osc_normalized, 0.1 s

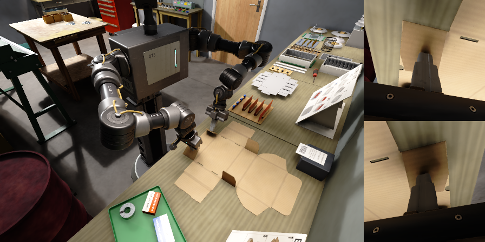R 439 -94 51, -4 31 -95, -99 -13 0, 0. L 416 79 51, 4 -30 -95, 99 13 -1, 0. Base. Camera 862 -543 776, -55 50 -66, 68 73 -1

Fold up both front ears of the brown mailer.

[-0.004, 0.018, -0.057, 0.000, 0.000, 0.000, 1.00, 0.001, -0.017, -0.057, -0.016, -0.002, -0.001, 1.00, 0.000, 0.000, 0.000]
